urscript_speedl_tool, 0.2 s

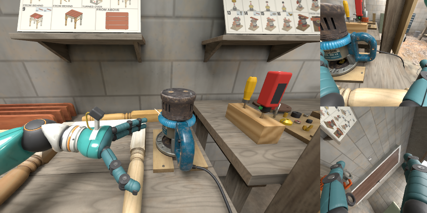R 601 -125 93, 45 -41 79, 32 -76 -57, 126, tips 0 -75 146, 12 74 147, -12 74 147. L -35 206 229, 98 18 6, 6 0 -100, 126, tips 0 102 125, 12 -102 129, -12 -102 129. Base. Head 17 24. Camera 1032, 0 40 92, 100 0 0

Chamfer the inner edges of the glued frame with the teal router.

speedl(in_tool([0.000, 0.000, 0.000, 0.00, 0.00, 0.00]), a=5) # right
rq_move(0) # right
set_thumb([0.000, 0.000, 0.000]) # right
set_index([0.000, 0.000, 0.000]) # right
set_middle([0.000, 0.000, 0.000]) # right
speedl(in_tool([0.032, -0.078, -0.011, 0.26, 0.13, -0.01]), a=5) # left
rq_move(0) # left
set_thumb([0.000, -0.039, 0.033]) # left
set_index([0.000, 0.047, 0.028]) # left
set_middle([0.000, 0.047, 0.029]) # left
set_base([0.000, 0.000, 0.00])
set_head([0.00, 0.00])
